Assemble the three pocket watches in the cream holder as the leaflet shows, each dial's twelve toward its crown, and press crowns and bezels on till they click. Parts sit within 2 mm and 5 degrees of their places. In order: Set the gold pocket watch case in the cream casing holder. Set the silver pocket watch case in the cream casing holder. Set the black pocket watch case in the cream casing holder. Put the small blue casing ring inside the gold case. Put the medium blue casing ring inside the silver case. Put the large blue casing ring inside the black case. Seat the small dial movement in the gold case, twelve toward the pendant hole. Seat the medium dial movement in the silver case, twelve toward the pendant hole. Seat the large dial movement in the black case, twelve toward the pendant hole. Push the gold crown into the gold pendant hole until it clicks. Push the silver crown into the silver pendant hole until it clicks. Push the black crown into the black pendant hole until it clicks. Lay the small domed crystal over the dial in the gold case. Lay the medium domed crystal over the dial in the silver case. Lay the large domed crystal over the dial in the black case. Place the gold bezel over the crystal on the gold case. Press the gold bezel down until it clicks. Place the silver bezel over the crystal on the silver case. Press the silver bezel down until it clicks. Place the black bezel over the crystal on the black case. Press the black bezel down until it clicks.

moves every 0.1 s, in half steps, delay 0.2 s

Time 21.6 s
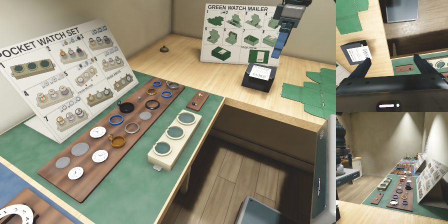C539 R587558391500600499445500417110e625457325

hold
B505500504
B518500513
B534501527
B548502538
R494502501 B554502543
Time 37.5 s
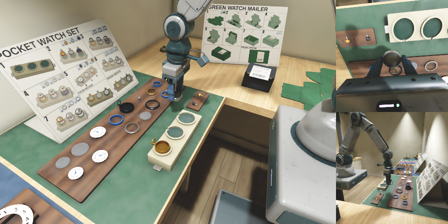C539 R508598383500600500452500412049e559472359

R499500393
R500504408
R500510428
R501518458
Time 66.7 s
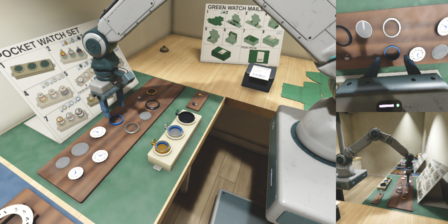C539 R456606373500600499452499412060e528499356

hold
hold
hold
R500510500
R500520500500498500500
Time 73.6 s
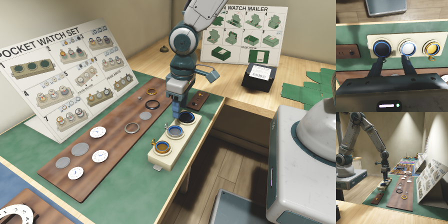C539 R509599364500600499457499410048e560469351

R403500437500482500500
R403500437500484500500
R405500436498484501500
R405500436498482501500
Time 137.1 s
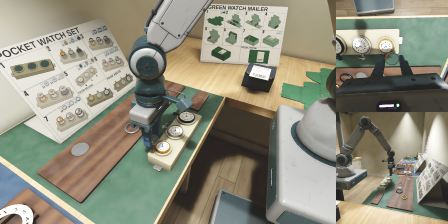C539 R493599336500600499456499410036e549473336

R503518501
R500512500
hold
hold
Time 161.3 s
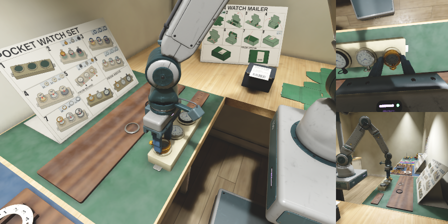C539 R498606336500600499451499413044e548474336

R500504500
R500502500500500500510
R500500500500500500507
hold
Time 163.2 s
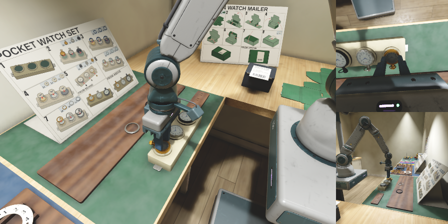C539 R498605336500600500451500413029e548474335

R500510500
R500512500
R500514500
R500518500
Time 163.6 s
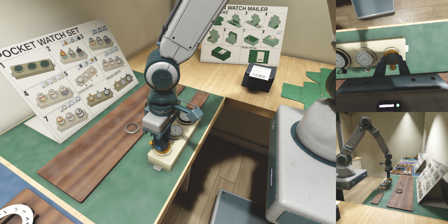C539 R498606336501600500451500413029e547474335

R500520500
hold
hold
R500512500
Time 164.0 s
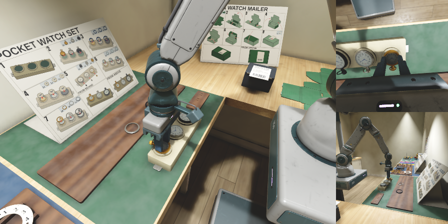C539 R498606336500600500451500413029e546475335

R500506500
R500498500
R500492500
R500486500
R500484500
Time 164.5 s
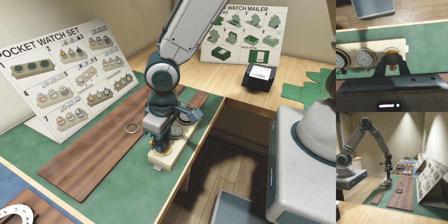C539 R498606336501600500451500413029e547474335

R499476503
R493470508500500500532e518488511
R474472525
R456482544
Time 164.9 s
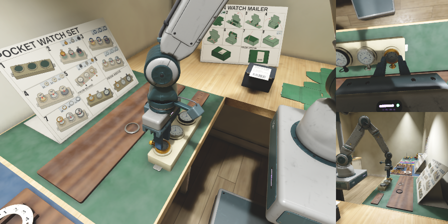C539 R498603336501600500451500413029e549473335

R443494557
R434498563498498501500
R433500566
R433502566
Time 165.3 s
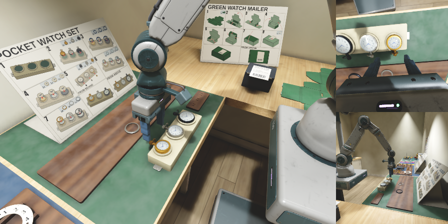C539 R491599343500600500451500413061e548474340

R438506561
R447514553
R466528536
R483538516
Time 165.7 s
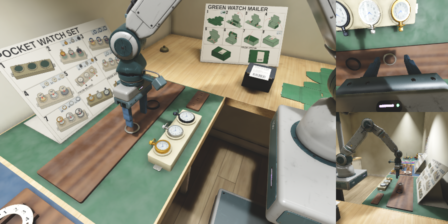C539 R476599358500600499452499412061e541481348

R495532504
R500520500
R500508500
hold
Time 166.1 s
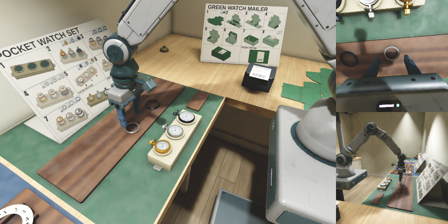C539 R472605362500600499452499412061e535487351

R500500500
hold
hold
hold
R500512500
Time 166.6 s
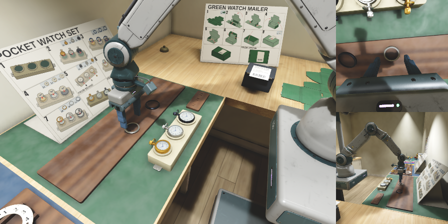C539 R472607362500600499452499412061e535488351

R502524499502498499500
R502534499
R500534500
R501530502
R501520502
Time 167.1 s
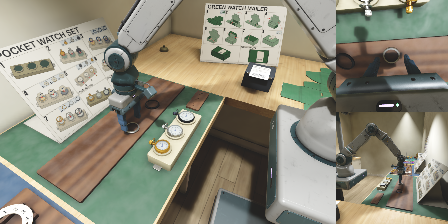C539 R472611362500600500453500412061e533490351

R500510500
R500504500
hold
R500500500500500500485
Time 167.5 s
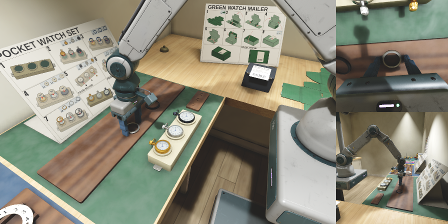C539 R472615362500600500453500412061e531492351

hold
hold
hold
R500500500500500500495
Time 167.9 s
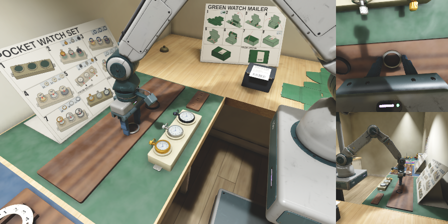C539 R472615362500600500453500412050e531493351

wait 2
R500492500
R502478499
R506452499
R514430498
R535428490
R562444482
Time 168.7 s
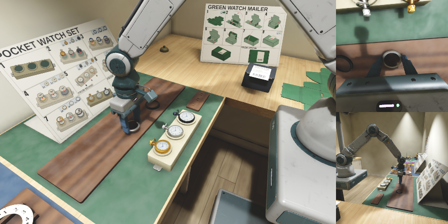C539 R472611362500600500453500412050e533490351

R584470477
R596488474
R600498474500502500500
R596500474
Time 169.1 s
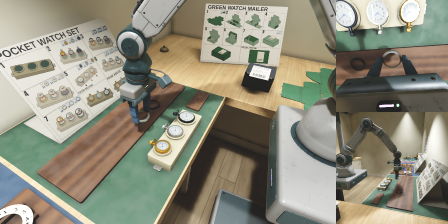C539 R483599359500600500453500412050e544478347

R582502478
R565506483499500498500
R537510490
R515514495
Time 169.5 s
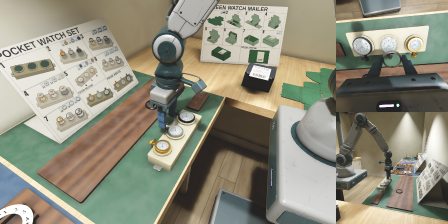C539 R503599354499600500452500412050e555470344

R502514499
R500510500
hold
hold
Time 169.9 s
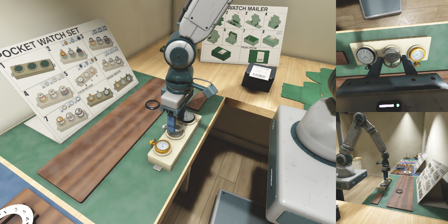C539 R508602352500600500452500412050e556470343

hold
R499508503
R499518503
R500522500
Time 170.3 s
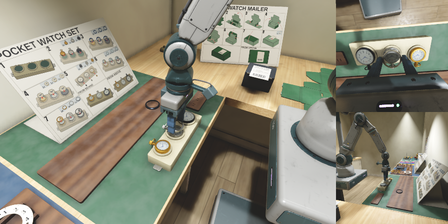C539 R508602352500600500452500412050e555470344

R500518500
R500512500
R500508500
R500506500
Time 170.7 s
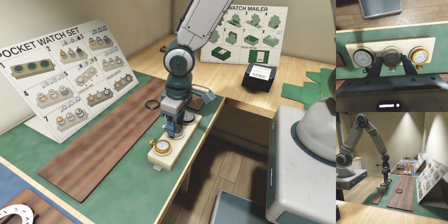C539 R508606353500600500452500412050e552472344

R500502500500500500510
R500500500500500500507
hold
R500500500
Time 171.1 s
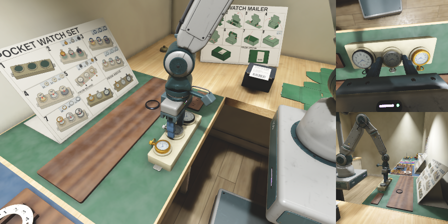C539 R508607353500600500452500412059e551473345

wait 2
R500492500
R500484500
R500484500
R500492500
hold
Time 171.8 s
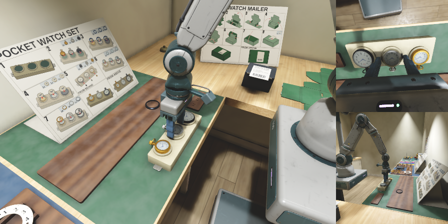C539 R508606353500600500452500412057e553472344

hold
R500500500500500500478
hold
hold
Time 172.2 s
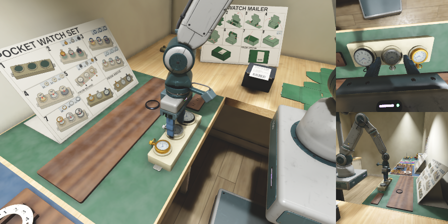C539 R508605352500600500452500412057e553471344

hold
R500502500
R500506500
R500510500
R501512502
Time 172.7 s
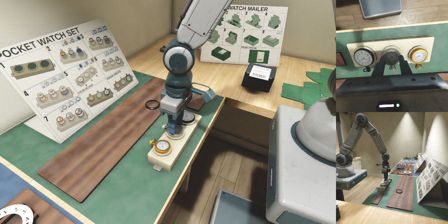C539 R507605352500600500452500412035e553471344

R503512501
R502518499
R502520499
hold
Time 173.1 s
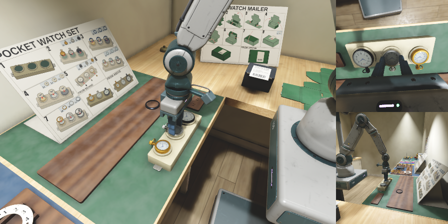C539 R507606352500600500452500412035e552472344

hold
R501512502
R501506502
R501500502
R500492500
